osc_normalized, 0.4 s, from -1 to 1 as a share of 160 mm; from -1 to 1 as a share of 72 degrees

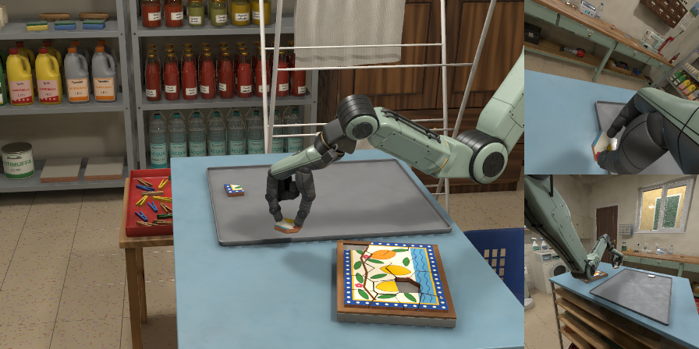R 567 453 79, 2 8 -100, 100 -8 1, 15, tips 19 31 149, 20 77 150, 8 54 76, -14 52 68. Base. Camera 53 1732 758, 38 -84 -39, -91 -41 1

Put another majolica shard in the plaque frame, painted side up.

[-0.581, 0.187, 0.003, 0.001, 0.005, 0.546, 1.00, 0.000, 0.000, 0.000, 0.000, 0.000, 0.000, 0.000, 0.000, 0.000, 0.000, 0.000, 0.000, 0.000, 0.000, 0.000]
